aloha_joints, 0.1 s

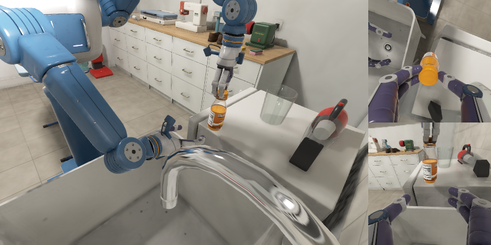R joints 96 -19 50 89 -69 -43, 610 177 93, -9 95 -29, 100 9 0, 74, tips 0 -46 146, 12 45 147, -12 45 147. L joints 139 16 83 -13 -55 -77, 599 332 194, 0 -2 -100, -29 96 -2, 30, tips 0 23 145, 12 -22 146, -12 -25 146. Torso joints 766. Camera 915 -158 469, -57 58 -59, 68 73 6
[2.430, 0.286, 1.443, -0.235, -0.965, -1.337, 0.24, 0.000, 0.023, 0.145, 0.012, -0.022, 0.146, -0.012, -0.025, 0.146, 1.667, -0.332, 0.877, 1.545, -1.210, -0.758, 0.58, 0.000, -0.046, 0.146, 0.012, 0.045, 0.147, -0.012, 0.045, 0.147, 0.766]

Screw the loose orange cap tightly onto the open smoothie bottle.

[2.426, 0.154, 1.460, -0.104, -0.946, -1.322, 0.12, 0.000, -0.006, 0.132, 0.012, 0.000, 0.138, -0.012, 0.000, 0.137, 1.650, -0.340, 0.846, 1.546, -1.200, -0.747, 0.59, 0.000, -0.047, 0.146, 0.012, 0.045, 0.147, -0.012, 0.045, 0.147, 0.766]
